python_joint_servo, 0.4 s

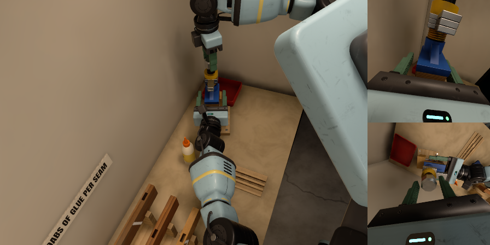R joints 132 21 -108 51 111 -94 -25, 641 -234 319, -1 0 -100, -79 61 0, 50. L joints 78 -8 -70 47 0 10 50, 639 -227 174, 51 -86 0, -86 -51 1, 74. Torso joints 444. Base. Camera 238 327 903, 45 -43 -78, -80 -58 -13
right.servo_j([2.300, 0.374, -1.890, 0.885, 1.934, -1.636, -0.439])
right.gripper.move(0.050)
left.servo_j([1.367, -0.143, -1.223, 0.828, -0.002, 0.172, 0.867])
left.gripper.move(0.074)
torso.move(0.444)
base.move(0.000, 0.000, 0.000)

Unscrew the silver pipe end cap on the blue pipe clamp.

right.servo_j([2.320, 0.364, -1.951, 0.886, 1.978, -1.613, 0.516])
left.servo_j([1.366, -0.148, -1.223, 0.818, -0.002, 0.178, 0.866])
left.gripper.move(0.034)
